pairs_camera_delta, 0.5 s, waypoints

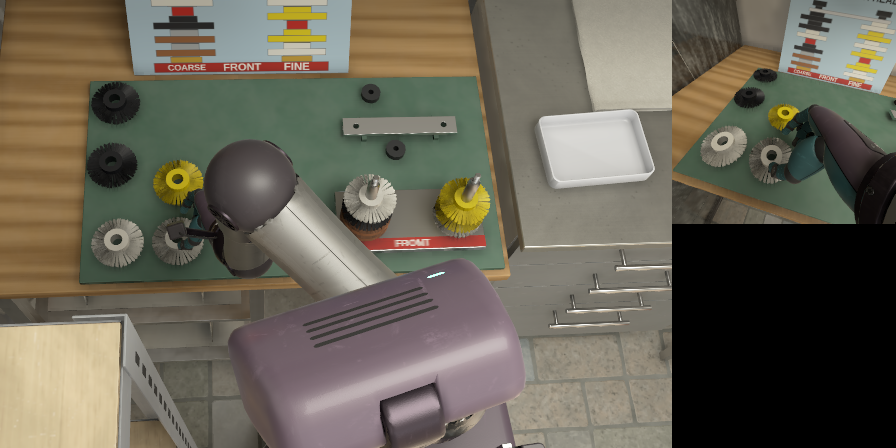R -260 3 1424, -56 33 76, -1 -92 39, 33, tips 15 14 124, 15 79 126, 7 44 74, -10 41 66, -22 38 59. Base. Camera 1411, 8 -39 -92

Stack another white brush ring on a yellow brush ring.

position x=-14 y=+4 z=+5 rotation rx=+0.1 ry=-0.6 rz=-1.8 grip=+1 thumb thumb_x=+0 thumb_y=+0 thumb_z=+0 index index_x=+0 index_y=+0 index_z=+0 middle middle_x=+0 middle_y=+0 middle_z=+0 ring ring_x=+0 ring_y=+0 ring_z=+0 little little_x=+0 little_y=+0 little_z=+0 | base forward=+0 left=+0 turn_left=+0.0
